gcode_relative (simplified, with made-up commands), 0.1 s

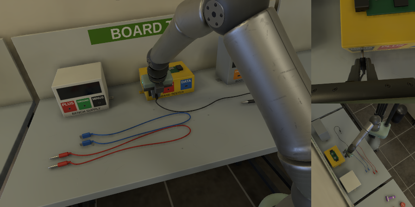R 627 -200 909, 37 -26 -89, -59 -81 0, 12. Base. Camera 117 344 1377, 57 -60 -57, -76 -65 -8

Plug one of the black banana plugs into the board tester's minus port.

G91 G1 X3.4 Y-2.5 Z0.1 A0.0 B0.0 C0.0 S0.1
